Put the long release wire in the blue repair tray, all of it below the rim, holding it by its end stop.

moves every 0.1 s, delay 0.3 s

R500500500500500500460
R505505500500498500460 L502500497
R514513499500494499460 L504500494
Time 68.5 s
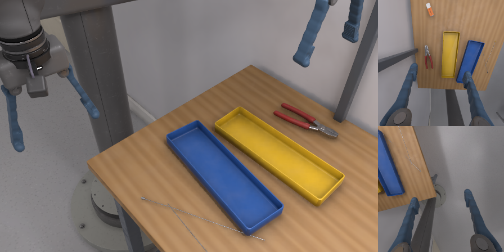C545 R439615366500600500418500443124e356556373 L565598401500600500418500443124e489563418

R526523498499489499500 L507500490
R536533497498485499460 L508500488
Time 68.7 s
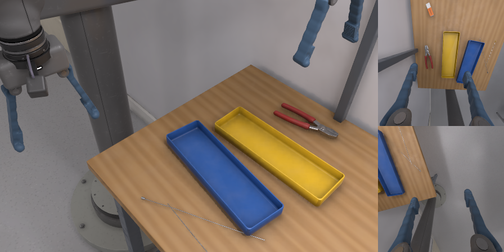C545 R439615366500600500418500443124e356556373 L565598401500600500418500443124e489563418

R543539497498481498460 L509500487
R547543496498480498460 L509500488
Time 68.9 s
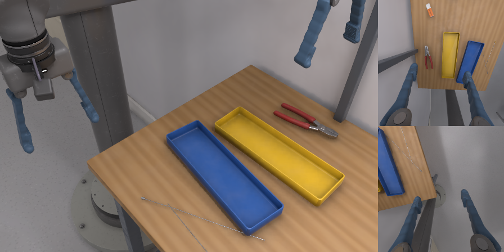C545 R442617366501600500420500440095e357558373 L566598400500600500418500443124e490563418

R548545496498479497460 L509500488
R548546496498480497500 L509500488
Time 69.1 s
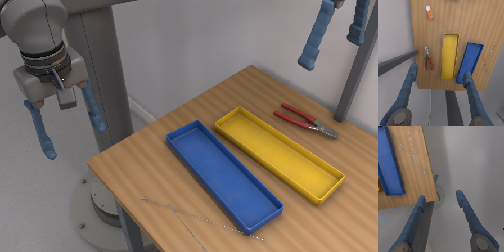C545 R447622366501600499425500434084e362561372 L567598398500600500418500443124e491563419

R546548497498481497460 L509500487
R542552497498483498460e536545510 L509500487
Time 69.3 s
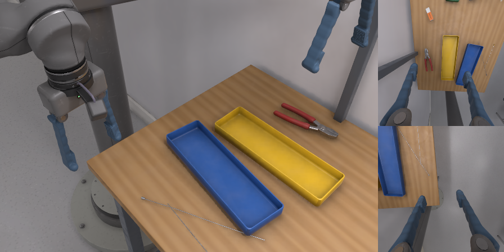C545 R455629365502600499433500425079e369567371 L569598396500600500418500443124e493562419

R537555498498485498461 L509500487
R532558498498487498500 L509500488
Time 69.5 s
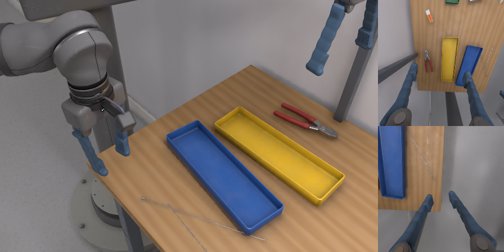C545 R463636364503600499442501418044e376573372 L570598394500600500418500443124e495561419

R525554498498490498500 L509500487
R518547498498493498500 L509500487
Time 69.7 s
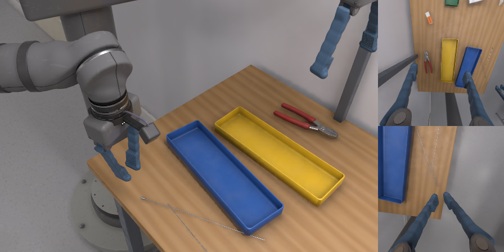C545 R469645364504600499450501413001e382580373 L572598392500600500418500443124e497561419

R511533499 L507500490
R505519499499497499500 L504500494
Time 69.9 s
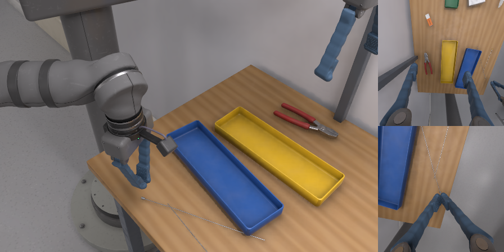C545 R475654364505600499456501410000e387587375 L573598390500600500418500443124e499560420

hold
L501500499
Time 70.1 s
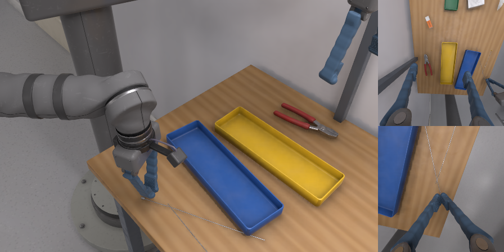C545 R477661363505600498460500408000e391592377 L574598388500600500418500443124e502559420

hold
hold
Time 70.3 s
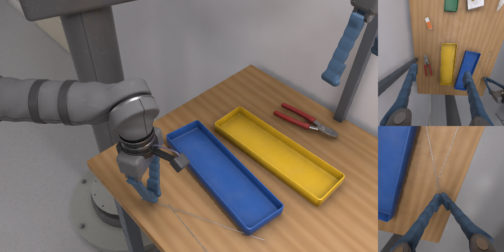C545 R478664363506600498461500408000e392595378 L575598387500600500418500443124e503559421

R500508501
R500515501
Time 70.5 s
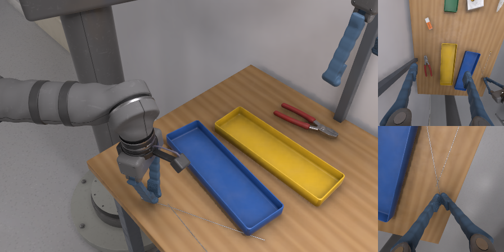C545 R478665363506600498462500408000e392595378 L575598387500600500418500443124e503559421

R500517501
R499513501499501500500
R496507503
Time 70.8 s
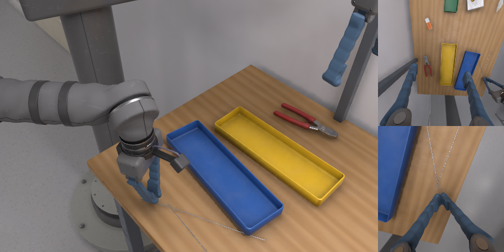C545 R478665363506600498462500408000e392595379 L575598387500600500418500443124e503559421

R492504507500502500500
R484502515500504500500
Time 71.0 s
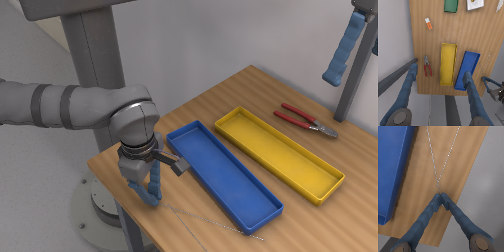C545 R478668363506600498462500408000e392597379 L575598387500600500418500443124e503559421

R477502522500505500500
R470502529500506500500
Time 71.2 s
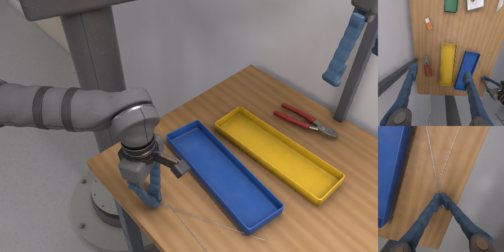C545 R478669364506600497461500408000e392598379 L575598387500600500418500443124e503559421

R467502532501507500500
R475502525
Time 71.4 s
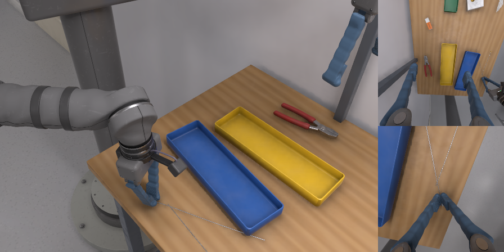C545 R476669365506600497460500408000e390598379 L575598387500600500418500443124e503559421

hold
hold
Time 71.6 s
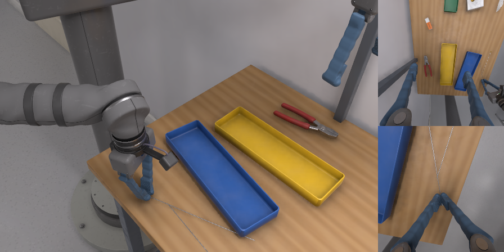C545 R472669369506600496457499410000e385598378 L575598387500600500418500443124e503559421

R496505504
hold
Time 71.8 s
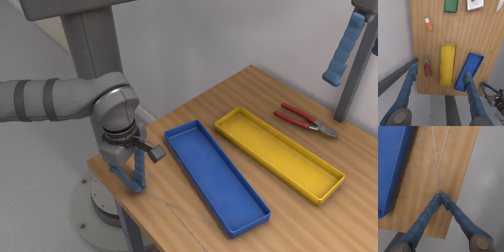C545 R467669374507600496453500412000e380598378 L575598387500600500418500443124e503559421

hold
hold
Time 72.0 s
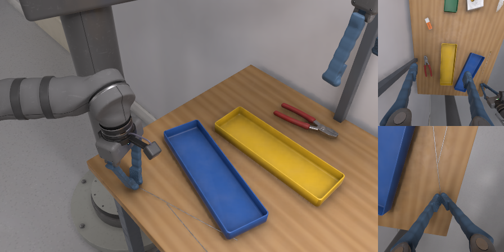C545 R466669375507600496453500412000e378598377 L575598387500600500418500443124e503559421

hold
hold
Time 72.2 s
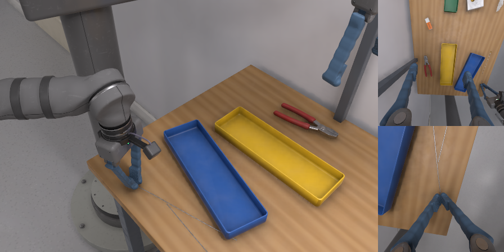C545 R466669375506600496453500412000e378598377 L575598387500600500418500443124e503559421

L492509494500501500460
L483519487500502501460
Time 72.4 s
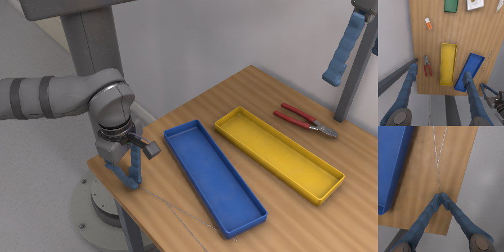C545 R466669375506600497453500412000e378598377 L575598387500600500418500443124e503559421

L471532478499503501460
L463540472499503502500
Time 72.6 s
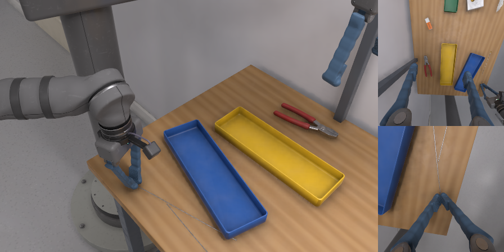C545 R466669376506600497453500412000e378598377 L575598387500600500418500443124e503559421

L458546469499503502460
L456548467499504502460
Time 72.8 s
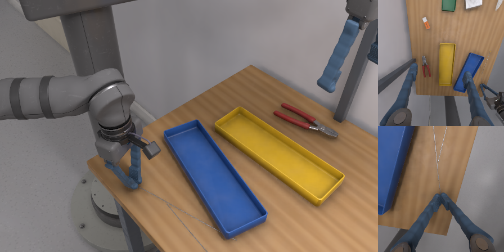C545 R466669376506600497453500412000e378598377 L572601385500600500417500444123e502561420

L456549467499504502460e476537500
L455549467498504502460e483546503
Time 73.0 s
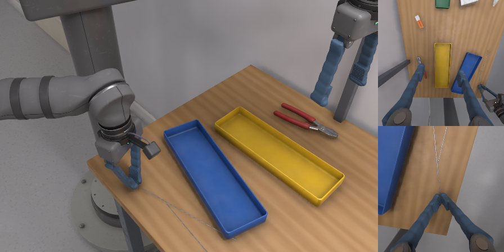C545 R466669376506600497453500412000e378598377 L566608380499600499416498446084e497564419

L455550467499504503460e488550506
L455550467498504503460e492548508
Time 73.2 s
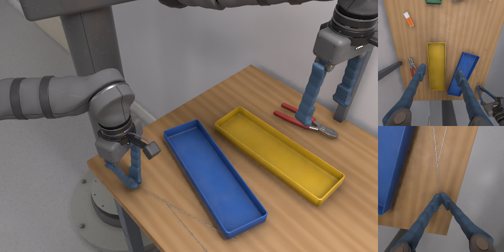C545 R466669376506600497453500412000e378598377 L559616375498600499415497447084e493569419

L455550467498504503461e495543509
L456550468498504503500e498540510
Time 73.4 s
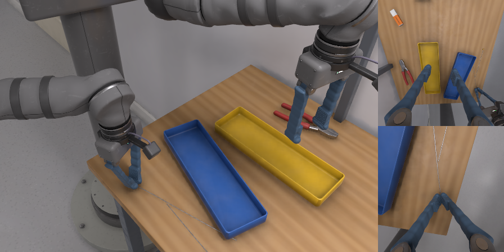C545 R466669376506600497453500412000e378598377 L552623370497600498414496449042e489576419

L460553471499504503500e501535510
L466556476499503502500
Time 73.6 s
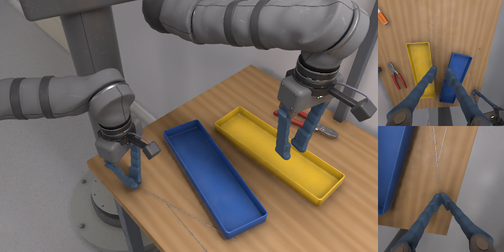C545 R466669376506600497453500412000e378598377 L545631364496600498413495451010e488583420

L476558483499502502500
L486557490
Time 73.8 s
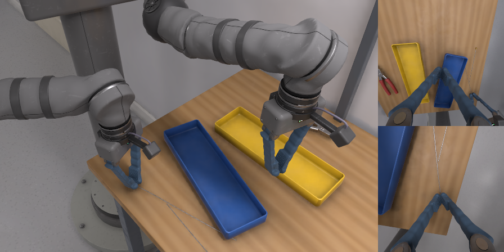C545 R466669376506600497453500412000e378598377 L538639359494600497412494453000e487590422

L494551495
L498542498
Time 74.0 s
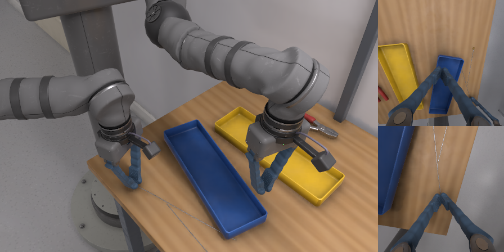C545 R466669376506600497453500412000e378598377 L532648355493600498411493455000e488595423

L500527499
L500514499
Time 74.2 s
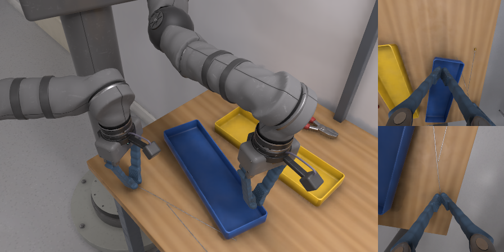C545 R466669376506600497453500412000e378598377 L530657354492600498411492455000e489599425

hold
L501502500
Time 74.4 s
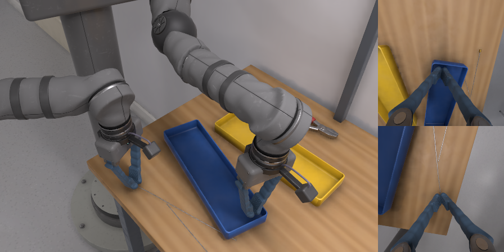C545 R466669376506600497453500412000e378598377 L530664353492600497411492455000e491602426

hold
hold
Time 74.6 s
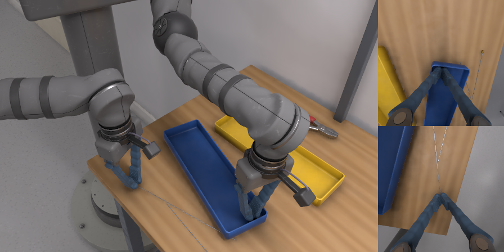C545 R466669376506600497453500412000e378598377 L530666353492600497411492455000e491603427

R493505507500503500500 L502500499
R486505515500505500500 L504500498
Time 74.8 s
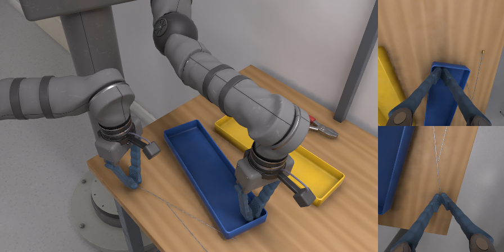C545 R466669376506600497453500412000e378598377 L530666353492600497411492455000e491603427

R478505525500507500500 L504499498
R472505532500508501500 L503499498
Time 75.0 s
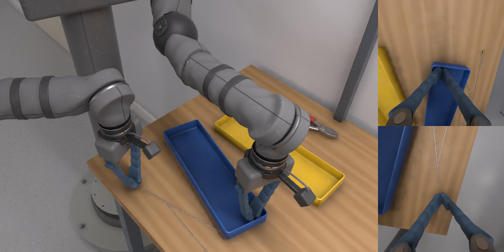C545 R466669376506600497453500412000e378598377 L530666353492600497411491455000e491604427

R468505537500509501500
R466503539501509501500 L500498500
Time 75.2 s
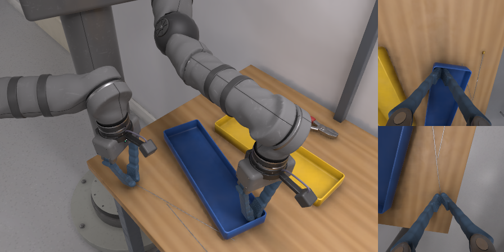C545 R464669378507600496450500414000e377598377 L530667353492600497411491455000e492603427

R464502542501508501500e473503502 L500487500
R463501542501507501500 L501473500
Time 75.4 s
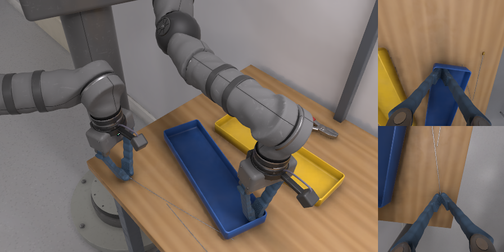C545 R459669383506600496446500416000e373598377 L531666353492600497411491455000e493603427

R463501542501506501500 L507456502499500500500
R465501540501505501520 L515445505
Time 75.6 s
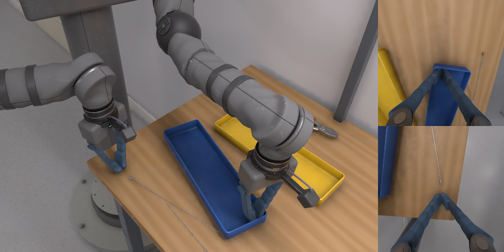C545 R454669389507600495442500419000e369598377 L531666353492600497411491455000e493603427

R474501529 L526441508
R486500517500502500500 L535443511
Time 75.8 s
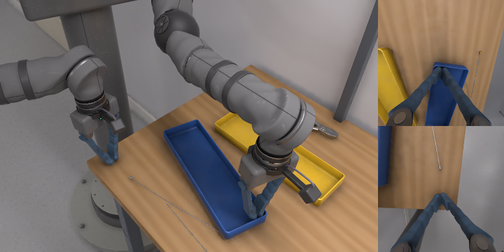C545 R448669396506600495439500421000e365598378 L531661353492600496411491455000e492601426

L542445513
L545446514
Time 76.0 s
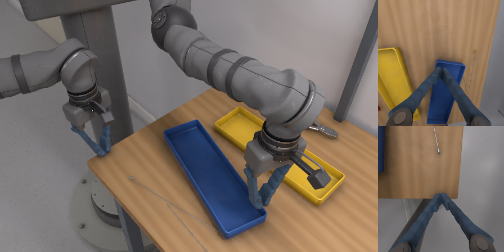C545 R443670402505600496436500423000e361598378 L534652353492600495411491455000e491599425

R500500500 L545446514
L545446514
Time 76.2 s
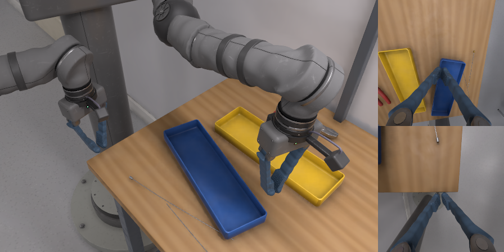C545 R440670405505600495436500423015e359599378 L539643355492600495411491455000e493594423

L546446514
L545447514
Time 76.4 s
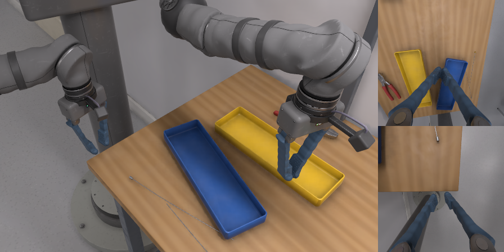C545 R440670405505600495435500424020e359599378 L547634357492600495411491455000e497588422

L541452513
L534460511
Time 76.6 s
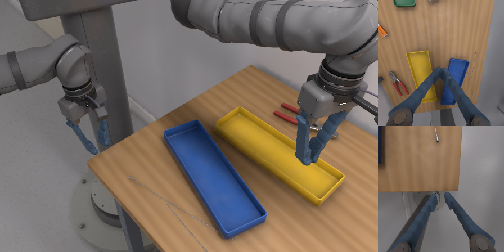C545 R440670405505600495435500424020e359599378 L554626360492600496411491455000e502582422

L522474507
L512486504
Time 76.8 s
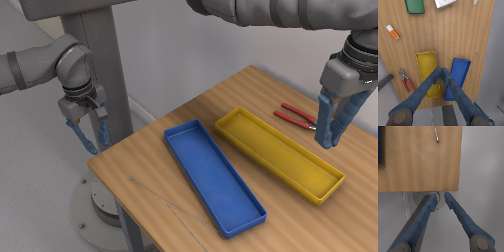C545 R440670405505600495435500424020e359599378 L561617362492600496411491455000e509575422

hold
hold
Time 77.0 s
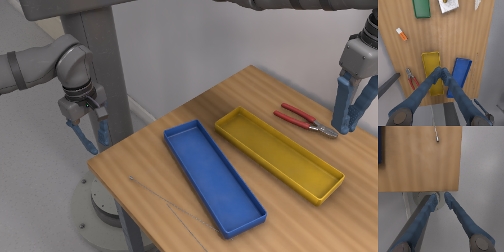C545 R440670405505600495435500424020e359599378 L567611364492600496411491455000e515569424

hold
hold
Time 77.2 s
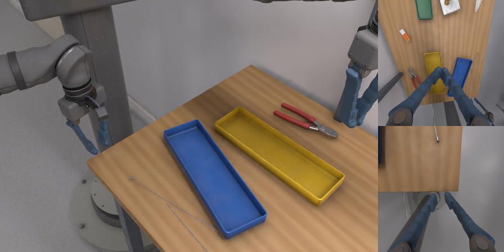C545 R440670405505600495435500424020e359599378 L568609364492600496411491455000e518566425

hold
Le503505501
Le506508503
